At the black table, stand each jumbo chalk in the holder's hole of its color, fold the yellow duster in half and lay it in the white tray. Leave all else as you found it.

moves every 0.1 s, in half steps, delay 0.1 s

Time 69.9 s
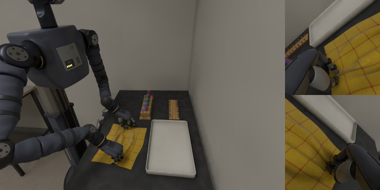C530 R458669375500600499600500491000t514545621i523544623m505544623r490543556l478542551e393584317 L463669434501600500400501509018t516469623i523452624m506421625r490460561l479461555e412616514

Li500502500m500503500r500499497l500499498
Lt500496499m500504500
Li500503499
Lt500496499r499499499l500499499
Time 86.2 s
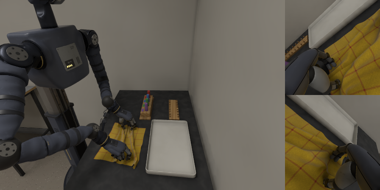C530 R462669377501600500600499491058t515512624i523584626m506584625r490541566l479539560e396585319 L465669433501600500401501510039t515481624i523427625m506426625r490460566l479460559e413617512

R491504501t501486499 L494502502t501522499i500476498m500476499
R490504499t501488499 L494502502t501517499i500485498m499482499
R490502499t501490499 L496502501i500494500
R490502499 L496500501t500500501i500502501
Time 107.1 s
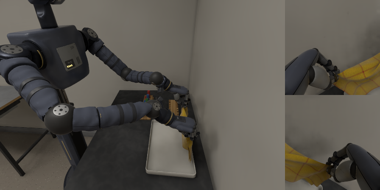C530 R546626367529596496595470490000t518542623i526554626m507551624r490543556l478541551e437570336 L552622424529596497405529510000t516464624i525454624m507454624r489457556l478459551e465599491

R498548501 L492506498
R497558502 L487512499
R497552502 L486516500t503473489
R498546504 L484520501
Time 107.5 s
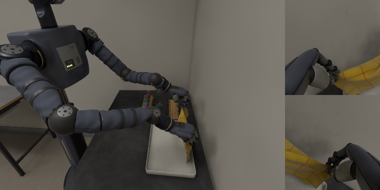C530 R545638367529596496595471490000t518542623i526554626m507551624r490543556l478541551e437574340 L549625424529596497405529510000t516464624i525454624m507454624r489457556l478459551e464600491

R495538503500500500500 L482522502
R495530508 L477530505
R495526508 L475540509t503473488
R498522511 L470550512
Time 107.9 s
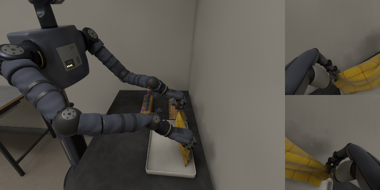C530 R545644369529596497595471490000t518542623i526554626m507551624r490543556l478541551e437578343 L545631425529596497405529510000t516464624i525454624m507454624r489457556l478459551e460604493

R497520514 L468556514
R494518513 L467554512e474516519
R493514507 L470548510
R491510504 L476536504
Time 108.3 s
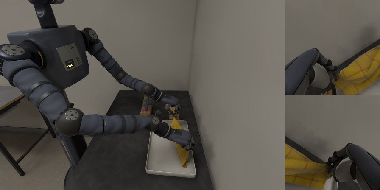C530 R543648371529596496595471490000t518542623i526554626m507551624r490543556l478541551e436581345 L538643427529596497405530510000t516464624i525454624m507454624r489457556l478459551e454607497

R484508501 L481524500
R477508498 L483518496
R475506498 L486516493
R470506498e480504477 L486516493
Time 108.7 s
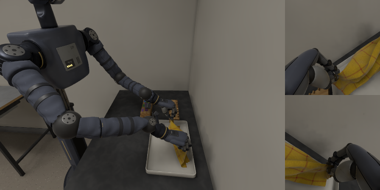C530 R539649371529596497595471490000t518542623i526554626m507551624r490543556l478541551e433583343 L535647427529596497405530510000t516464624i525454624m507454624r489457556l478459551e451609497

R463510495e475504473 L484518494
R455516496 L478524493
R443522494 L476530492
R431530493 L473534491
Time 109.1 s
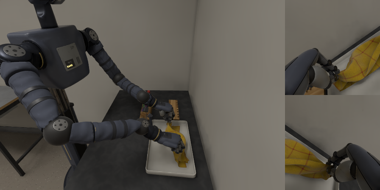C530 R530652370529596496595471490000t518542623i526554626m507551624r490543556l478541551e426585337 L531652425529596497405529510000t516463624i525454624m507454624r489457556l478459551e447611496

R425534491 L472538490
R432534494 L475536490
R443534497e459514484 L480534494
R455530501 L487528499
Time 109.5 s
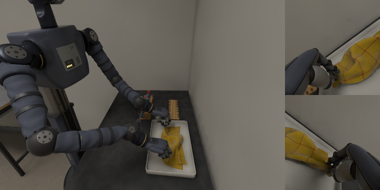C530 R516659369529596496595470490000t518542623i526554626m507551624r490543556l478541551e415590332 L526659423529596497405529510000t516463624i525454624m507454624r489457556l478459551e443613494

R466526503 L493524500
R473522503 L494524502
R477520501 L494520502
R482518502 L497518502
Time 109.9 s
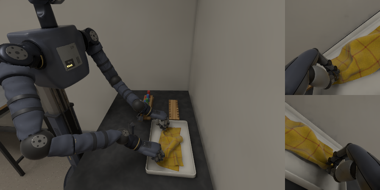C530 R509664369529596496595471490000t518542623i526554626m507551624r490543556l478541551e411592332 L524664423529596497405529510000t516464624i525454624m507454624r489457556l478459551e442613494

R488516503 L499514503
hold
L499504503
R500500500
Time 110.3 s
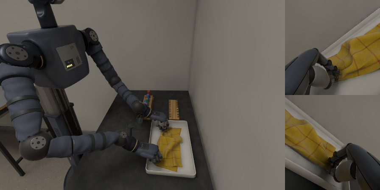C530 R508666369529596496595471490000t518542623i526554626m507551624r490543556l478541551e409594332 L524666424529596497405529511000t516463624i525454624m507454624r489457556l478459551e441613494

hold
hold
L497498502
L489496505
R499500498 L480494506e494502516
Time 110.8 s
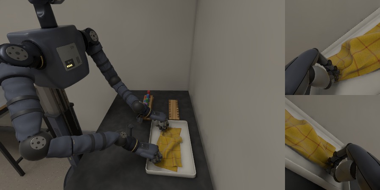C530 R508666369529596497595471490000t518542623i526554626m507551624r490543556l478541551e409594332 L523666424529596497405529510000t516463624i525454624m507454624r489457556l478459551e441614495

L473494506
R499500498 L469498508
L471502507
L476504506
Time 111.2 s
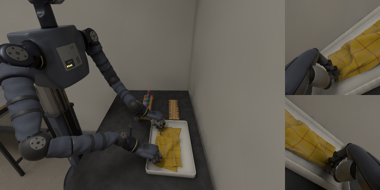C530 R507666369529596496595471490000t518542623i526554626m507551624r490543556l478541551e409594332 L517665426529596497405530510000t516463624i525454624m507454624r489457556l478459551e437615498

L482506505
L491504504
hold
hold
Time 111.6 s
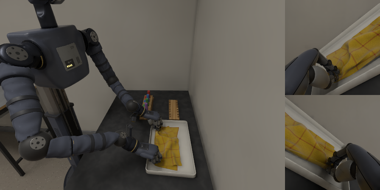C530 R507666369529596496595471490000t518542623i526554626m507551624r490543556l478541551e409594332 L515666426529596497405530510000t516463624i525454624m507454624r489457556l478459551e436615499

hold
R506492501 L511480498
R509482503 L521460496
R513480506 L530452495
R512482504 L533458495
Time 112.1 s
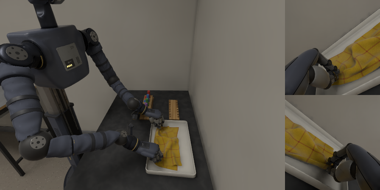C530 R509664370529596496595471490000t518542623i526554626m507551624r490543556l478541551e410593332 L518660426529596497405529510000t516463624i525454624m507454624r489457556l478459551e438614499

R513484506 L534462494
R512488507 L536470493
R512492507 L539476494e533488493
R513494506 L543480496
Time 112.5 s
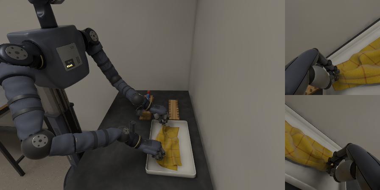C530 R512661371529596497595471490000t518542623i526554626m507551624r490543556l478541551e413592332 L527653424529596497405530510000t516463624i525454624m507454624r489457556l478459551e444612497

R513496506 L546484497
R512496507 L547486496
R512496507 L550488496
R512498507 L547492496
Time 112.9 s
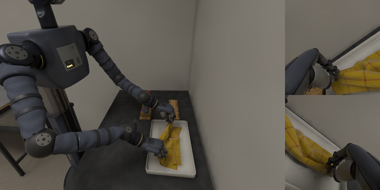C530 R514660372529596496595471490000t518542623i526554626m507551624r490543556l478541551e415592334 L537650424529596497405529511000t516463624i525454624m507454624r489457556l478459551e451609493

R508500505 L529496498
L512498500
hold
hold
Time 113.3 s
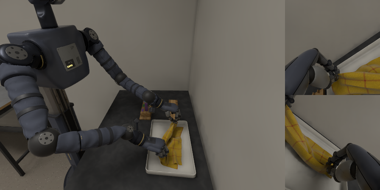C530 R515660373529596496595471490000t518542623i526554626m507551624r490543556l478541551e416592335 L541650423529596497405529510000t516463624i525454624m507454624r489457556l478459551e453608492

hold
hold
hold
R515484497e515486497 L506488501
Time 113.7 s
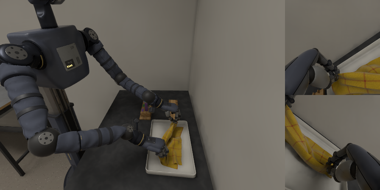C530 R516660373529596496595471490000t518542623i526554626m507551624r490543556l478541551e416592335 L541650423529596497405529510000t516463624i525454624m507454624r489457556l478459551e453608492

R532470494e527476497 L512474504
R542462494 L515466505
R540466495 L515470505
R540462495 L516468506
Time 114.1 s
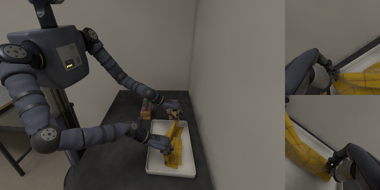C530 R523654372529596497595471490000t518542623i526554626m507551624r490543556l478541551e422587335 L543644424529596497405529510000t516463624i525454624m507454624r489457556l478459551e456606492

R539462494 L515466505
R537462495 L514466503
R534466494 L512470504
R523480495 L509482503
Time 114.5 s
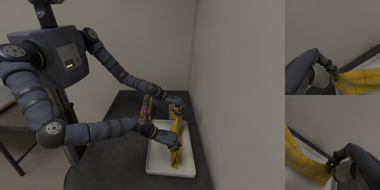C530 R531646370529596497595471490000t518542623i526554626m507551624r490543556l478541551e427583336 L546637425529596497405529510000t516463624i525454624m507454624r489457556l478459551e458604492

R509492499
hold
hold
hold
